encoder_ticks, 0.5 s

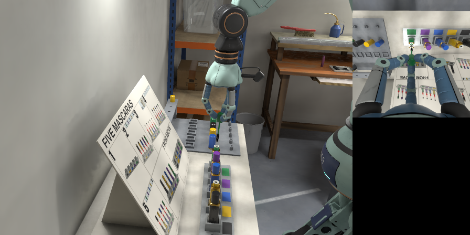R joints -14 14 113 -3 45 -46, 409 99 187, 0 -1 -100, 48 88 -1, 13, tips 0 -14 146, 13 7 146, -12 7 146. Torso joints 280. Base. Camera 430 977 559, 10 -91 -41, -99 -13 4
1893,2209,3335,2013,2566,1530,13,0,-14,146,13,7,146,-12,7,146,280,0,0,2048

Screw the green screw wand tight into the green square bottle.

1894,2232,3347,2011,2529,1532,0,0,-2,140,-3,-2,136,4,-2,136,280,0,0,2048
